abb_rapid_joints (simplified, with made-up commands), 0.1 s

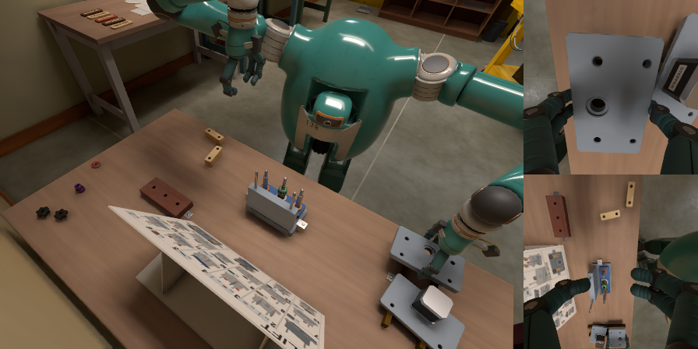R joints 108 82 -54 121 -55 107 86, 316 -225 338, 0 0 -100, -97 22 0, 50, tips 0 -34 131, 12 33 132, -12 33 132. L joints 76 83 -72 108 -88 77 28, 435 343 69, 0 0 -100, 97 -25 0, 94, tips 0 57 145, 12 -55 147, -12 -55 146. Torso joints 473. Base. Camera 851 4 682, -63 -19 -75, -34 94 6
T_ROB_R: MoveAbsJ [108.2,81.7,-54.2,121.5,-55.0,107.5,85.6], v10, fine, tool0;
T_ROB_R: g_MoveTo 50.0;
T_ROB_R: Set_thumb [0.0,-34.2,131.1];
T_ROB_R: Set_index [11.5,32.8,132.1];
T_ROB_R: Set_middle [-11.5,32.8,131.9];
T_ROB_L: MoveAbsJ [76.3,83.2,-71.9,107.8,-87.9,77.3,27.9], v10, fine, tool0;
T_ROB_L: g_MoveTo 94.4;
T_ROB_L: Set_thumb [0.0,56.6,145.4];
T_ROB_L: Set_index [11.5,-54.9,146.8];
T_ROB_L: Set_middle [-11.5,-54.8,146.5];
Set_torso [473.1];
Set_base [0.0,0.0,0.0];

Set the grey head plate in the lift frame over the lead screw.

T_ROB_R: g_MoveTo 50.3;
T_ROB_R: Set_index [11.5,33.4,131.9];
T_ROB_R: Set_middle [-11.5,32.6,132.0];
T_ROB_L: MoveAbsJ [80.0,80.8,-70.2,111.0,-86.5,81.6,34.1], v300, fine, tool0;
T_ROB_L: g_MoveTo 79.4;
T_ROB_L: Set_thumb [0.0,20.5,141.7];
T_ROB_L: Set_index [11.5,-26.0,144.9];
T_ROB_L: Set_middle [-11.5,-23.9,144.5];
Set_base [0.2,-0.1,0.0];
